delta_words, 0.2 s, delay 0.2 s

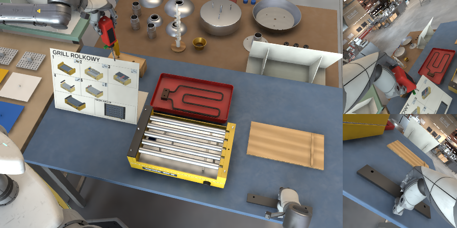R 375 1277 387, 0 100 0, 24 0 97, 18, tips 16 26 122, 17 75 123, 6 47 80, -11 43 71. L -271 801 901, 0 100 0, -66 0 -75, 36, tips 14 -24 134, 26 -75 135, 7 -76 135, -11 -47 60. Base. Camera 1280, -3 84 54, 100 4 0

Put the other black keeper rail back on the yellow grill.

R down 3 near 1 tipaway 0 close 16t501512497i502488496m500500495r500500495 L up 1 tipaway 0 close 15t506463487i498517495m500519492r500501500 B500500500
